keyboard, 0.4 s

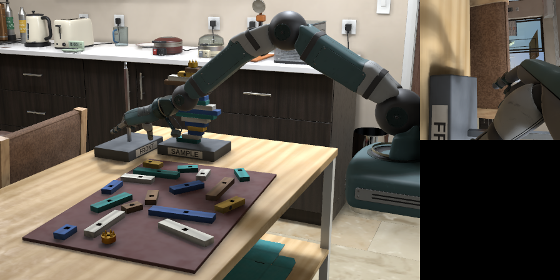R -244 449 1655, -30 71 63, -95 -23 -20, 71, tips 15 -12 123, 15 106 124, 6 44 74. Base. Camera 526, 0 27 96, 100 1 0

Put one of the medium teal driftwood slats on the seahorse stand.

> a3 f26 w8 e1 x1
